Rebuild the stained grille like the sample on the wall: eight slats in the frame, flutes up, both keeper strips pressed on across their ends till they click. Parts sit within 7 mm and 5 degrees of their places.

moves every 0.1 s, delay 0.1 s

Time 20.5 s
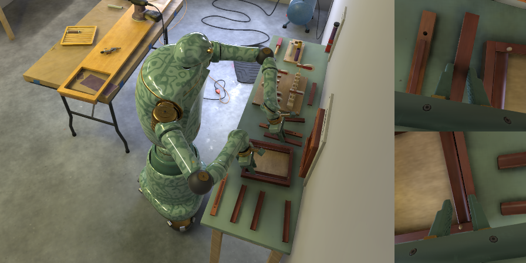C550 R565831470540591490475500403032e502774416 L608836519542589484465499406022e584769597

R503466503512505499500 L487465502491496508500
R505475503515506499500 L491474498488495510500
R505485503516506499500 L495484496486495511500e498505519
R505490504516506499500 L497488495486495512500
R505490504516507499500 L497487495486495512500
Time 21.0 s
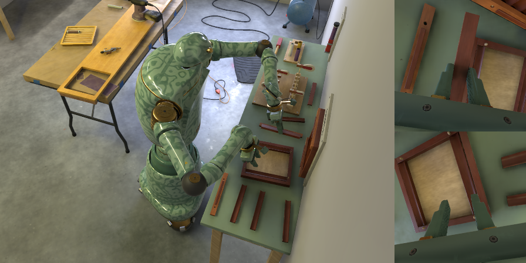C550 R567817472541591508466524409036e497771413 L603821519530590468475475407022e584765607

R505490504516507499500 L497488495486495511500
R505489503516507498500 L497488495486494511500
R505489504517507498500e488504496 L497487495485494511500
R505489503517507498500e489504497 L497486495485495511500
R506488503516507498500 L498487496486495511500
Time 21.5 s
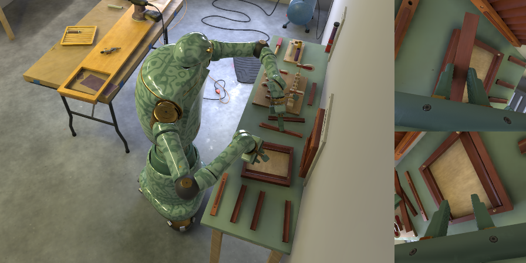C550 R570812474546584530455551427036e490774411 L602815516516583446493446416022e582772616

R505488503516506499500 L498486495486495511500
R505488504516506499500 L498486495486495511500
R505488503517507498500 L498486496486495511500
R505488503517507498500 L498486496485494511500
R505488503516507499500 L497486495485495511500
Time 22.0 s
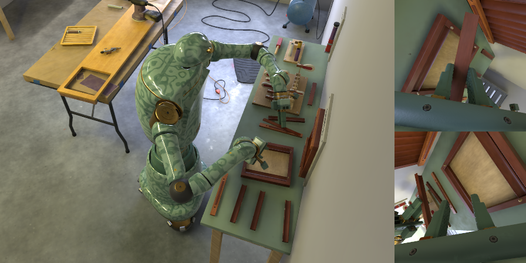C550 R573805475552570548448571453036e485778410 L601807513506567426514426434022e579780622

R506488503516507499500 L498486496486495511500
R506488502516506498500 L499485496486495511500
R505488502516506498500 L498485496486495511500e493512507
R505488502516507498500 L498485496486494511500e493512506
R506487502517507498500 L499485496485494511500e493515505
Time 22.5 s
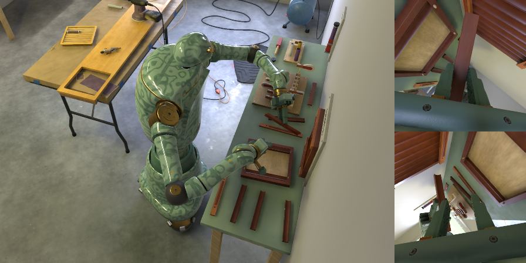C550 R576798477560552560445582484036e481783410 L600799510503546411537417458022e576788626

R506487502517507499500 L500486497486495511500e493516503
R506488503516507499500 L500487498488496509500e493513502
R506488505515506498500 L499489498491497506500
R507491513511504499500 L499494499495498503500
R509495519505502499500
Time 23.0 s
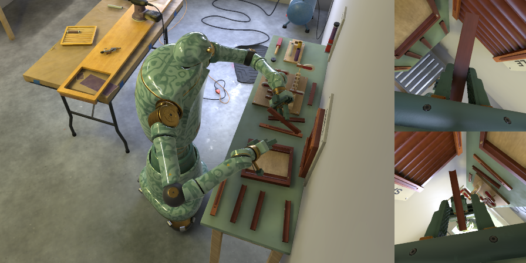C550 R580792479569532565446583516036e478788412 L600793509505526404553417480022e572794627

R506498515502501499500
hold
hold
hold
hold
